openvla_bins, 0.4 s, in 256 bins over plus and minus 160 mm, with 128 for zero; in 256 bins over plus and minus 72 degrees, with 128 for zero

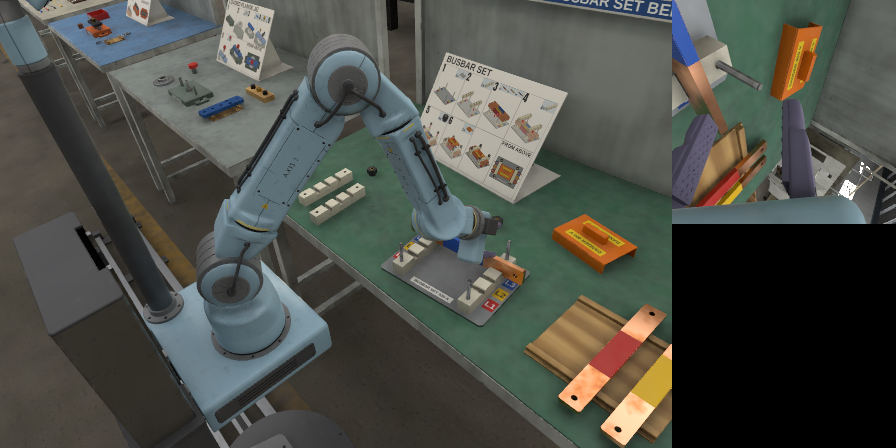R 334 7 1009, 75 10 65, 17 -98 -5, 51. Camera 824, -12 -77 -63

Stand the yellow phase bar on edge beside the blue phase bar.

190 154 91 84 129 123 182
